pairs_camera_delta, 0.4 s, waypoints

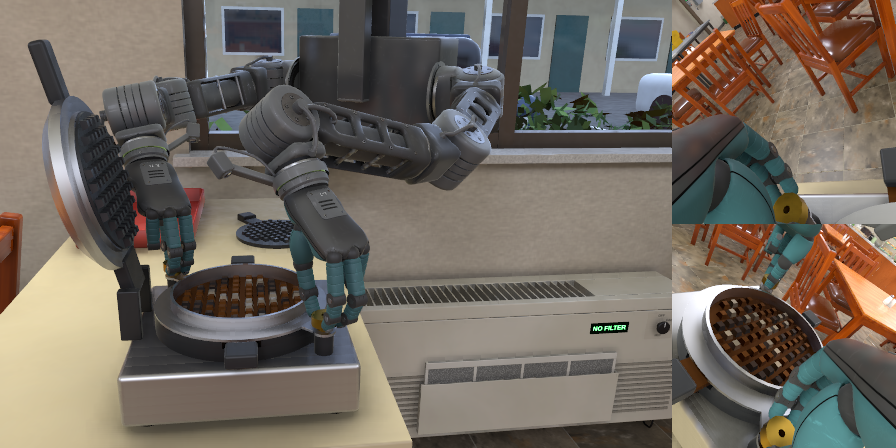R -221 51 822, -2 96 28, 49 26 -83, 21, tips 16 28 124, 24 64 125, 6 64 125, -10 43 55. L -14 99 674, -1 96 29, -64 -23 73, 21, tips 15 -28 124, 24 -65 125, 6 -65 125, -10 -43 56. Base. Camera 1261, 2 -96 -29

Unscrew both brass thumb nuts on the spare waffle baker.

R: position x=+0 y=+0 z=-1 rotation rx=+0.4 ry=+5.7 rz=+1.9 grip=+2 thumb thumb_x=+0 thumb_y=-2 thumb_z=+0 index index_x=+0 index_y=+3 index_z=+0 middle middle_x=+0 middle_y=+2 middle_z=+0 ring ring_x=+0 ring_y=+0 ring_z=+0 | L: position x=+1 y=+2 z=+0 rotation rx=+0.3 ry=+5.9 rz=+1.9 grip=+3 thumb thumb_x=+0 thumb_y=+2 thumb_z=+0 index index_x=+0 index_y=-2 index_z=+0 middle middle_x=+0 middle_y=-2 middle_z=+0 ring ring_x=+0 ring_y=+0 ring_z=+0 | base forward=+0 left=+0 turn_left=+0.0
